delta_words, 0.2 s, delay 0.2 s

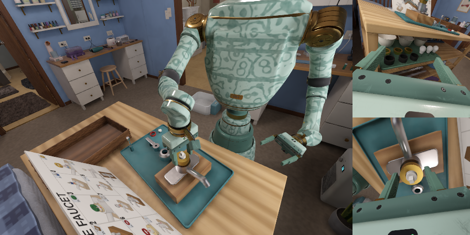R -15 440 351, 0 100 -1, -77 -1 -64, 58. L 390 593 468, -94 7 -33, -34 -6 94, 110. Base. Camera 567, -5 61 79, 100 8 0

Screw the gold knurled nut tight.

R right 0 tipaway 0 close 12 L right 0
